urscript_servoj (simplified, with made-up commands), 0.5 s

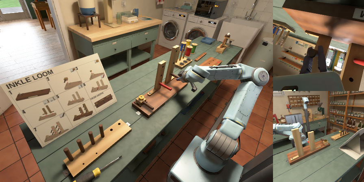R joints 89 58 124 132 -124 101 14, 438 -156 96, 65 -36 -67, -1 88 -48, 14. Torso joints 274. Camera 139 576 601, 51 -57 -65, -72 -70 5
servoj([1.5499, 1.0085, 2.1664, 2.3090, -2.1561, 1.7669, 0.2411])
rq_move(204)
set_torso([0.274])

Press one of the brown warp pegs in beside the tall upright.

servoj([1.5267, 1.0037, 2.1380, 2.2846, -2.1651, 1.7533, 0.2393])
rq_move(255)
